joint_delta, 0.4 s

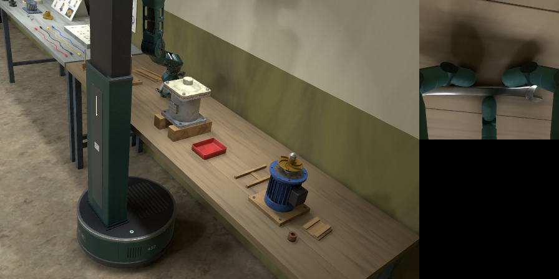R joints -26 -2 68 41 -42 113, 330 177 -1, 0 1 -100, -37 -93 -1, 35, tips 0 -26 137, 22 13 136, -23 13 136. Torso joints 834. Base. Camera -877 -1529 986, 58 64 -51, 78 -61 13

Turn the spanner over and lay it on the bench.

R500494522489488515501t500500500i501501500m499501500 B500500500
